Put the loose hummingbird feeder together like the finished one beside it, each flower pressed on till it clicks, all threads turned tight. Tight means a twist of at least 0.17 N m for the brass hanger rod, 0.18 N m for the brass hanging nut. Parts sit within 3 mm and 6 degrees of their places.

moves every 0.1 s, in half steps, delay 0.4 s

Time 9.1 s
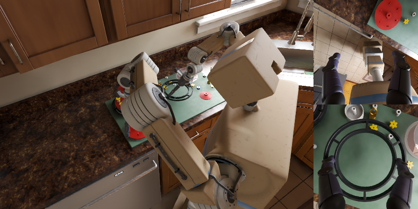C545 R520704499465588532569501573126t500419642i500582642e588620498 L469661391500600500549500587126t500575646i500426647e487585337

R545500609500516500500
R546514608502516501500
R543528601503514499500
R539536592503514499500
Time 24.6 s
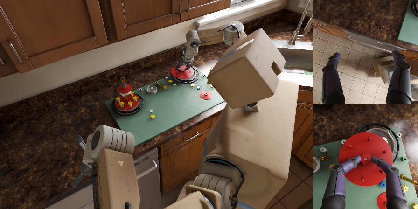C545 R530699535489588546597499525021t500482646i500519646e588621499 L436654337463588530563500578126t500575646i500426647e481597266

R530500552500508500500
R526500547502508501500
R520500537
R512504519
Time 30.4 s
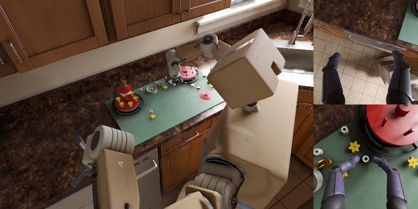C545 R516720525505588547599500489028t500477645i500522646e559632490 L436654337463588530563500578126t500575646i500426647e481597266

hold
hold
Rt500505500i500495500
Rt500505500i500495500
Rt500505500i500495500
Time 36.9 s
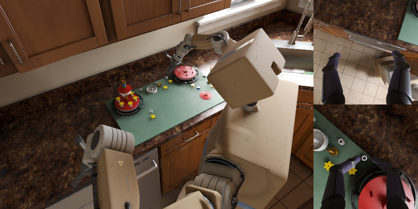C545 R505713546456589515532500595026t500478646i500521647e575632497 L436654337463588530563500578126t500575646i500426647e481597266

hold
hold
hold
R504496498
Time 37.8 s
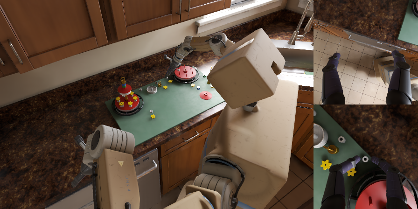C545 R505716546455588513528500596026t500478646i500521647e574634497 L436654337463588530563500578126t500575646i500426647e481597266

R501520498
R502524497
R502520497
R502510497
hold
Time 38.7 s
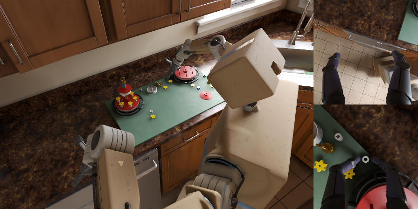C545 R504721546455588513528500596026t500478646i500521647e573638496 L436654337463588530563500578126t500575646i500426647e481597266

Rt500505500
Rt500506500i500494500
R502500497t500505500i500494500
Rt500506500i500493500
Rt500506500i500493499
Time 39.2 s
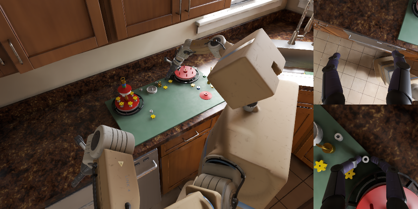C545 R505720546455588513528500596021t500483646i500520647e573638496 L436654337463588530563500578126t500575646i500426647e481597266

Rt500502499i500495498
Rt500504498i500489496
Rt500507496i500484494
Rt500508496i500484494
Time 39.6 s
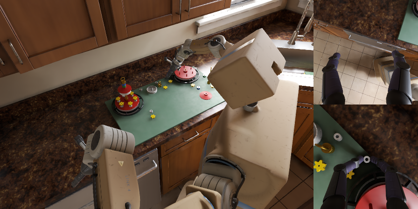C545 R505720546455588514528500596014t500488647i500518648e572638496 L436654337463588530563500578126t500575646i500426647e481597266

Ri500484494
hold
hold
R507474492500502500500
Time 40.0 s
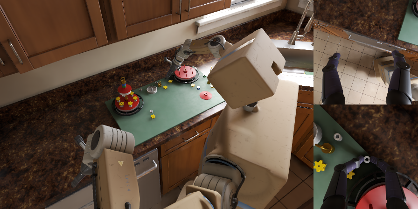C545 R504721546455588513528500596012t500488646i500517647e572638496 L436654337463588530563500578126t500575646i500426647e481597266

R517446491500508500500
R543426486500522500500
R572428475498534499500t500506498i500490497
R592436468500540500500t500505498i500491497
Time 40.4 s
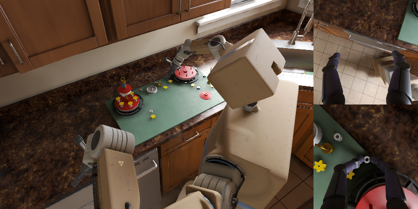C545 R505720546455588513528500596012t500488646i500516647e573637497 L436654337463588530563500578126t500575646i500426647e481597266

R600446468500542500500t500506498i500490497
R600458468498544499500t500507497i500488496
R592468468498540499500t500508497i500487495
R571492477498530499500t500509496i500486494
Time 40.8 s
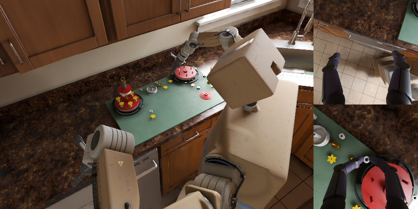C545 R517706542458588523547500588012t500488646i500516647e592627500 L436654337463588530563500578126t500575646i500426647e481597266

R546512485498520499500
R523516492499510497500t500508497i500488496
Rt500505498i500493498
Rt500504498i500494498
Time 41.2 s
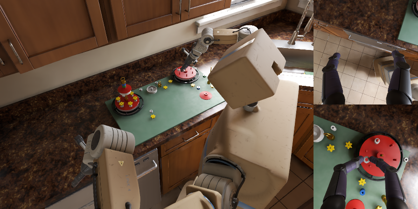C545 R535700537465588533569501573012t500488646i500516647e610628499 L436654337463588530563500578126t500575646i500426647e481597266

R502498497
R504500498
R503508499
R504516500
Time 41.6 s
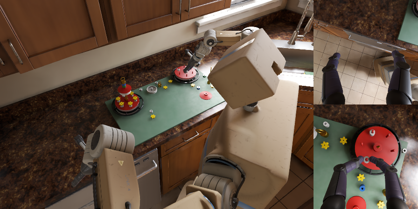C545 R538703536467588534572500570012t500487646i500516647e611629499 L436654337463588530563500578126t500575646i500426647e481597266

R503522499
R503524499
R501522498
R502520497
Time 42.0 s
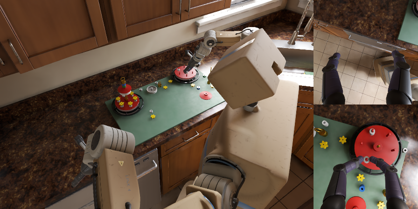C545 R538705537467588534572500570013t500487646i500516647e611630499 L436654337463588530563500578126t500575646i500426647e481597266

R502512497
hold
hold
hold
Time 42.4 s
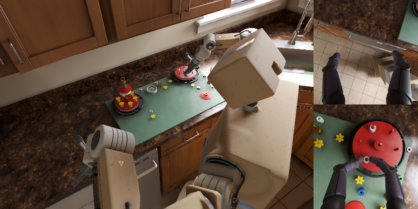C545 R538710537468588534572500569013t500487646i500516647e611631499 L436654337463588530563500578126t500575646i500426647e481597266

hold
hold
hold
R498496499
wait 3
Rt500502499i500496499
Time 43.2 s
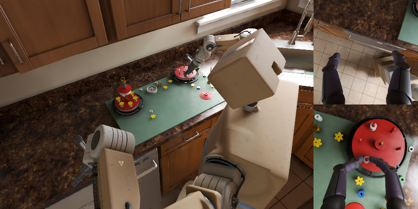C545 R538711537467588534572500570013t500487646i500516647e611631499 L436654337463588530563500578126t500575646i500426647e481597266

Rt500501500i500499500
Rt500498500i500502500
Rt500496500i500504500
Rt500492500i500506500
Ri500504499
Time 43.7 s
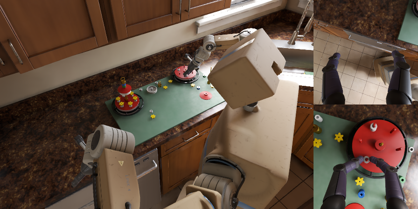C545 R538711537467588534572500570013t500487646i500517647e611631499 L436654337463588530563500578126t500575646i500426647e481597266

Ri500501499
hold
hold
hold
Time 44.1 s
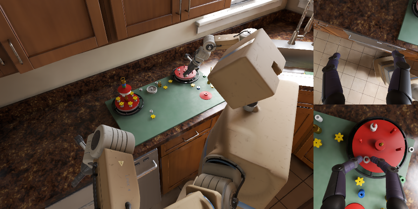C545 R538711537467588534572500570020t500483646i500520647e610631499 L436654337463588530563500578126t500575646i500426647e481597266

R490472497500502500500
R475450495
R438454492500506500500
R404476490500510500500
R382496487500512500500
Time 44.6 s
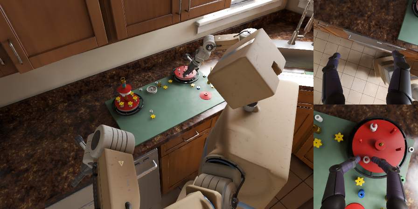C545 R537709537467588534572500569026t500478646i500521646e610631499 L436654337463588530563500578126t500575646i500426647e481597266

R381506486502512501500
R382512487502512501500
R383514486502510501500
R390522487502510501500
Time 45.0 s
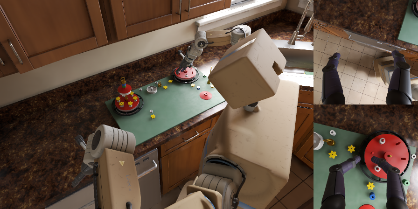C545 R523704536469588535575500566026t500478646i500521646e599626500 L436654337463588530563500578126t500575646i500426647e481597266

R398530489502510501500
R426538492502508501500
R462540494502504501500
R489524498
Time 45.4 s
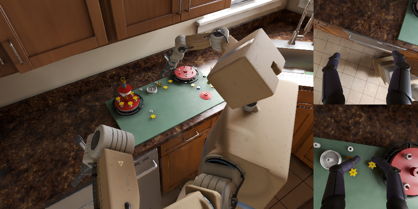C545 R499707533472589537580500560026t500478646i500521646e572626496 L436654337463588530563500578126t500575646i500426647e481597266

R502508501
hold
hold
hold
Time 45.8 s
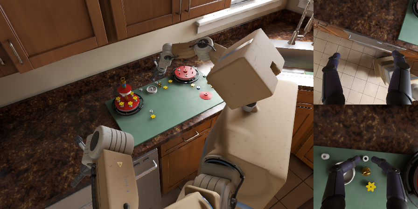C545 R485715531474588539583500556026t500478646i500521646e552635485 L436654337463588530563500578126t500575646i500426647e481597266

hold
hold
R507498500
hold
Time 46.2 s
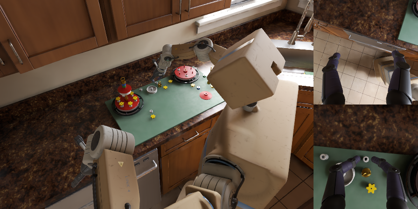C545 R485716532474588539583500556026t500478646i500521646e552635485 L436654337463588530563500578126t500575646i500426647e481597266

hold
hold
R501508498
R502518497
R502524497
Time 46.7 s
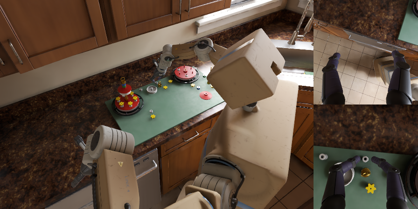C545 R486716532474588539583500556026t500478646i500521646e553635486 L436654337463588530563500578126t500575646i500426647e481597266

R504522498
hold
R504502498
hold
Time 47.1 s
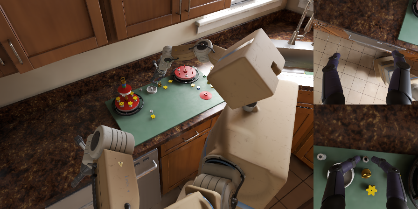C545 R486719532474588539583500556026t500478646i500521646e552637485 L436654337463588530563500578126t500575646i500426647e481597266

hold
Rt500504500i500496500
hold
Rt500504500i500496500
Rt500505500i500496500
Rt500505500i500496500
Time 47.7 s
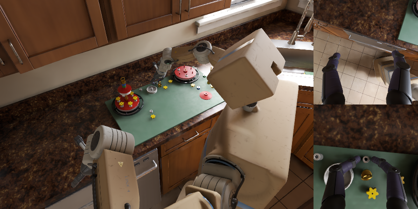C545 R485721532473588539583500556026t500479646i500521646e551638485 L436654337463588530563500578126t500575646i500426647e481597266

Rt500506500i500496501
Rt500506499i500496500
Rt500507499i500495500
Rt500504498i500496498
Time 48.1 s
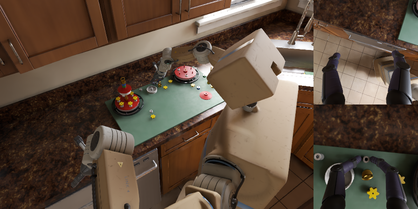C545 R485721531473588539583500556019t500481646i500516646e551638485 L436654336463588530563500578126t500575646i500426647e481597266

Rt500507497i500492496
Rt500510496i500487494
Rt500511496
hold
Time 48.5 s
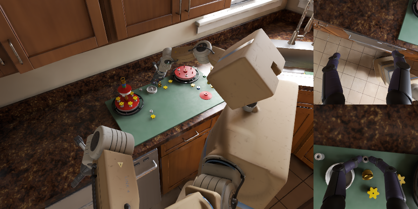C545 R485720531473588539583500556014t500484647i500514647e551638485 L436654336463588530563500578126t500575646i500426647e481597266

hold
R513474505
R523450511
R548436525500502500500
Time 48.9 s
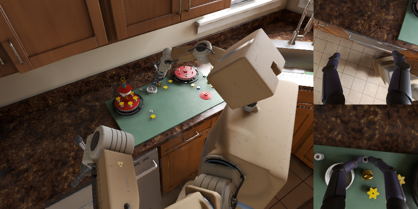C545 R485721532473588539583500556012t500484646i500513646e551638485 L436654337463588530563500578126t500575646i500426647e481597266

R575442539t500507497i500492497
R591452550t500506498i500493498
R597462556t500505498i500494498
R597468556i500494498
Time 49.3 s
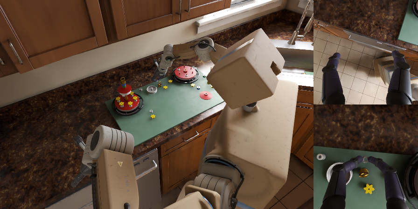C545 R490713534474588539583500556012t500485646i500513646e557633488 L436654337463588530563500578126t500575646i500426647e481597266

R599468557t500504499
R598470554
R598472554
R594480552
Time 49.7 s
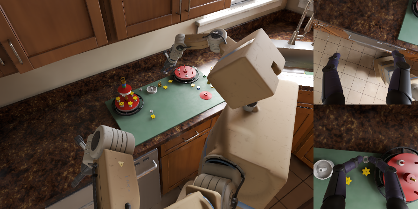C545 R508705545474588539583500555012t500485646i500514646e574627496 L436654337463588530563500578126t500575646i500426647e481597266

R591490550
R567506536
R544516523
R518512508
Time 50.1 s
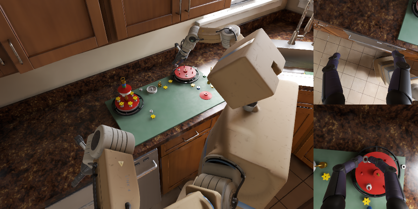C545 R525701556474588539583500555013t500484647i500514646e586626499 L436654337463588530563500578126t500575646i500426647e481597266

R507504500
hold
hold
hold
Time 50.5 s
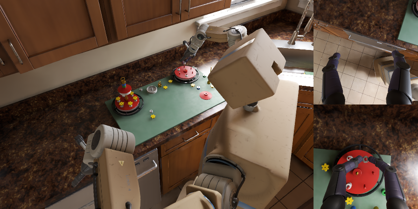C545 R537703563474588539583500556013t500484647i500514646e595628500 L436654337463588530563500578126t500575646i500426647e481597266

hold
R499494497
R498494496
hold
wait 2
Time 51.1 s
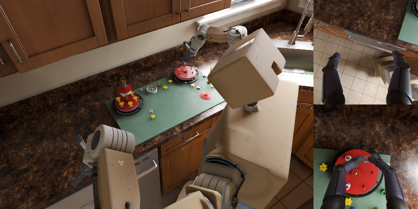C545 R537703563474588539583500555013t500484647i500514646e595628500 L436654337463588530563500578126t500575646i500426647e481597266

R500508496
R500518496
R499524497
R501522498499498502500e493508500
R501522498e491502499
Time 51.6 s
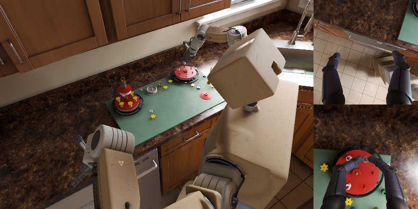C545 R537703563474588539583500555013t500484647i500514646e595628500 L436654337463588530563500578126t500575646i500426647e481597266

R502520497e493508500
R500510496e493508500
R502502497
hold
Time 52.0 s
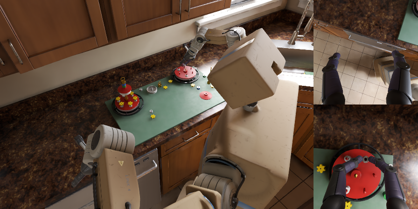C545 R537708563474588539583500556013t500484647i500514646e594630500 L436654337463588530563500578126t500575646i500426647e481597266

hold
Rt500502499i500497499
Rt500499500i500499500
Rt500498500i500502500
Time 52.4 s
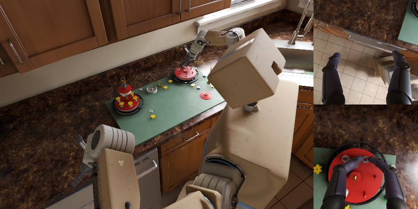C545 R537711563473588539583501556013t500485647i500514646e594630500 L436654337463588530563500578126t500575646i500426647e481597266

Rt500495500i500504500
Rt500493500i500507500
Rt500493500
hold
Ri500503500
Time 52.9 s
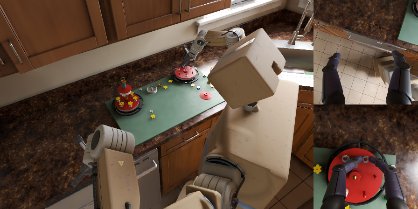C545 R537711563473588539583501556015t500484646i500515647e594630500 L436654337463588530563500578126t500575646i500426647e481597266

hold
Ri500502500
hold
Rt500503499i500496499
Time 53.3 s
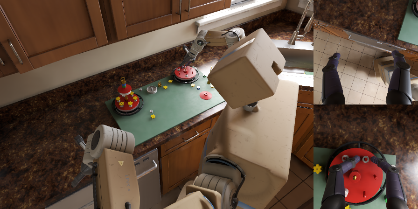C545 R537711563473588539583501556028t500477646i500521647e594630500 L436654337463588530563500578126t500575646i500426647e481597266

Rt500506498i500492498
R502486497t500504499i500494499
R501466498t500500501i500502501
R501454498
R502462497t500498501
R502480497
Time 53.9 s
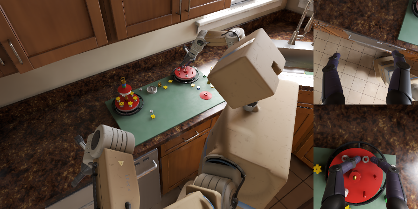C545 R537710563473588539583501556019t500481645i500516645e594630500 L436654337463588530563500578126t500575646i500426647e481597266

hold
R501496498
hold
R502492497
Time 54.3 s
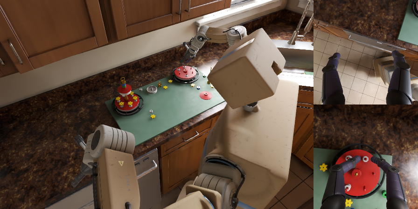C545 R537704563473588539583501556025t500479646i500521647e595627500 L436654337463588530563500578126t500575646i500426647e481597266

R500486496
R500484496501500498500
hold
R501494498
hold
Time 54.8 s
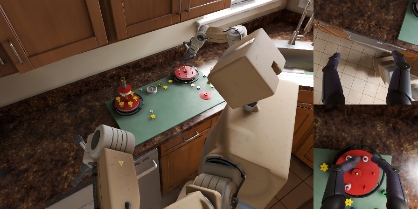C545 R537703563473588539583501556026t500479646i500521647e595627500 L436654337463588530563500578126t500575646i500426647e481597266

hold
B503506500
B509517500
B515530501
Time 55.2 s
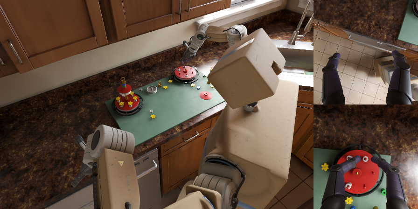C545 R537702563474588539583500556026t500479646i500521647e595627500 L436654337463588530563500578126t500575646i500426647e481597266

B517534501
B514529501
B508516500
hold
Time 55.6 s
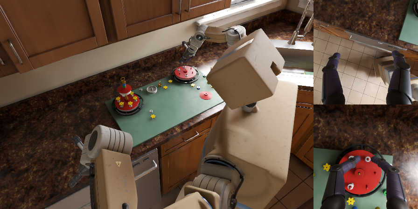C545 R534703561474588539583500556026t500479646i500521647e592627498 L433654335463588529563501578126t500575646i500426647e478597264

hold
hold
hold
hold
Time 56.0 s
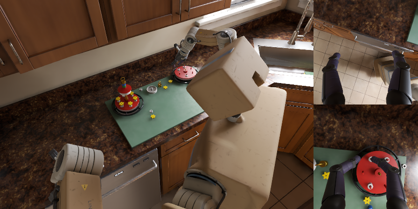C545 R523701553474588539583499556026t500479646i500521647e582627491 L422655327463588530563500578126t500575646i500426647e469597257

hold
hold
hold
hold
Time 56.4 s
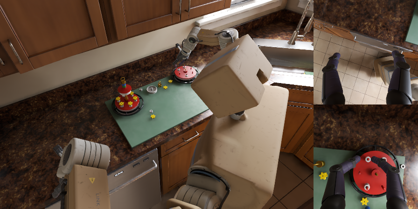C545 R524702554474588539583500556026t500479646i500521647e582627491 L424654328463588529563500578126t500575646i500426647e469597257

hold
R490478490500498500500
R476462481502496501500
R447476464503492502500
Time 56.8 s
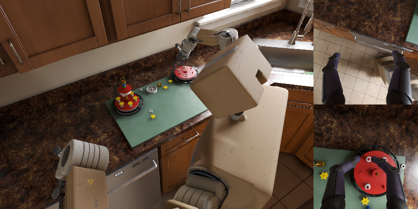C545 R524702554474588539583500556026t500479646i500521647e582627491 L424654328463588530563500578126t500575646i500426647e469597257

R423504449504488505500
R410520441504486505500
R404520438504484505500
R406520439504484505500
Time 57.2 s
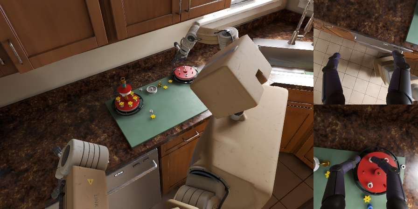C545 R518698551472588539581500559026t500479646i500521647e580625491 L424654328463588529563500578126t500575646i500426647e469597257

R404520438504484505500
R406520439504486505500
R404522438504484505500
R406522439504484505500
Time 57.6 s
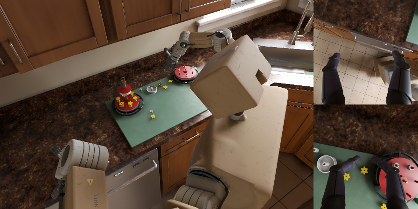C545 R499703539465586538574500567026t500479646i500521647e571626490 L423654328463588529563500578126t500575646i500426647e469597257

R405520440506484506500
R409518442506486506500
R413520443504486505500
R441526459502490504500
